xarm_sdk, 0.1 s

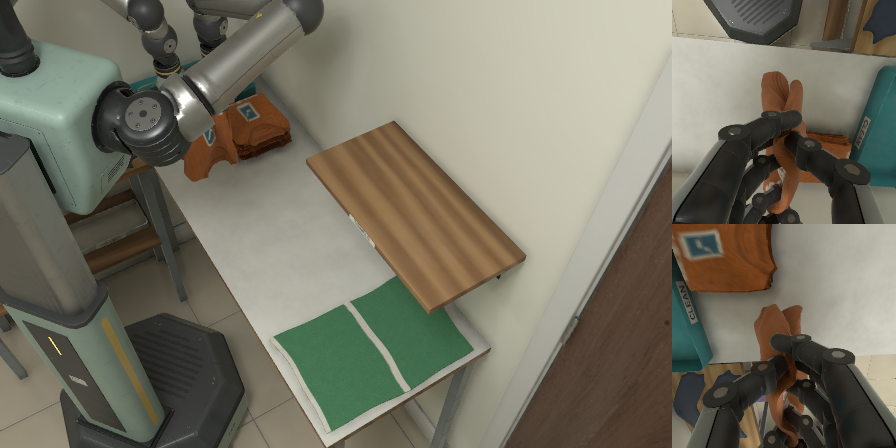R 466 -123 1025, -2 4 -100, -61 -79 -2, 1, tips 0 -5 144, 23 -3 144, 0 14 148, -23 2 145. L 388 -62 1023, 5 -3 -100, 60 80 1, 4, tips 0 9 144, 23 6 143, 0 -13 147, -23 -2 146. Base. Camera -624 -837 2130, 59 21 -78, 35 -94 1
right.set_servo_cartesian([465.5, -122.6, 1025.0, -178.7, 2.4, -37.5])
right.set_gripper_position(8)
right.move_thumb(0.0, -5.1, 143.7)
right.move_index(23.0, -2.7, 143.9)
right.move_middle(0.0, 13.8, 147.9)
right.move_ring(-23.0, 1.6, 145.2)
left.set_servo_cartesian([388.2, -62.4, 1023.0, 179.5, 3.1, 143.0])
left.set_gripper_position(30)
left.move_thumb(0.0, 8.8, 143.7)
left.move_index(23.0, 6.3, 143.4)
left.move_middle(0.0, -13.4, 146.9)
left.move_ring(-23.0, -1.7, 146.0)
base.move(0.0, 0.0, 0.0)

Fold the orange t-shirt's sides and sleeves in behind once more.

right.set_servo_cartesian([462.0, -127.5, 1017.6, -177.6, 2.4, -37.5])
right.set_gripper_position(0)
right.move_thumb(0.0, 4.7, 138.3)
right.move_index(23.0, -3.0, 143.7)
right.move_middle(0.0, 2.7, 144.3)
right.move_ring(-23.0, -1.1, 144.0)
left.set_servo_cartesian([383.7, -67.4, 1014.7, 178.4, 3.2, 142.9])
left.set_gripper_position(0)
left.move_thumb(0.0, -0.4, 139.5)
left.move_index(23.0, 6.6, 143.2)
left.move_middle(0.0, -4.4, 143.9)
left.move_ring(-23.0, 1.9, 143.6)
base.move(-0.3, 0.0, 0.0)
